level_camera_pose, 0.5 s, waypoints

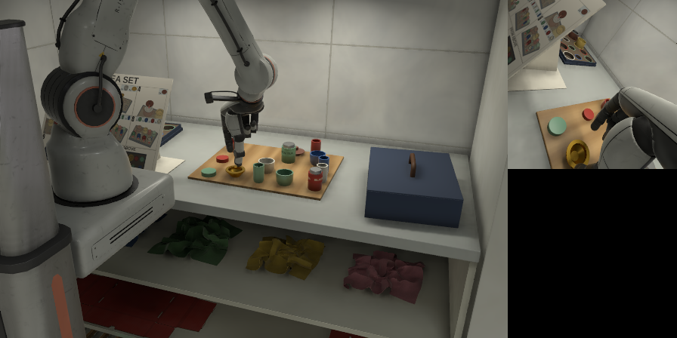R -55 502 1270, -1 100 4, -29 -4 96, 43, tips 22 22 177, 21 111 178, 9 62 105, -14 57 94, -30 56 84. Base. Camera 580, 0 40 92, 100 0 0
R486625568499600504471496596043t500500500i500500500m500500500r500500500l500500500 B500500500

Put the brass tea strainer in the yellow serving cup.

R487636567500600503471497596043
